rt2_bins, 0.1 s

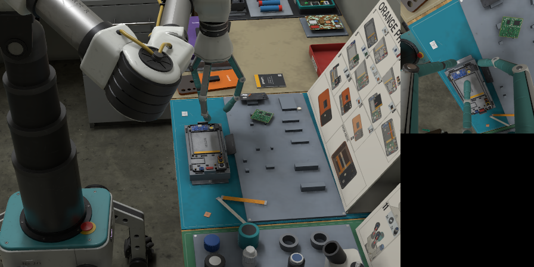R 425 -107 62, 0 0 -100, 61 -79 0, 48, tips 0 -31 199, 26 15 199, -27 15 199. Base. Camera 343 -1325 958, 3 78 -62, 100 -5 0

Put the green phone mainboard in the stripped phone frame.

0 133 130 128 127 129 161 185 128 128 128 128 128 128 128 128 128 128 128 128
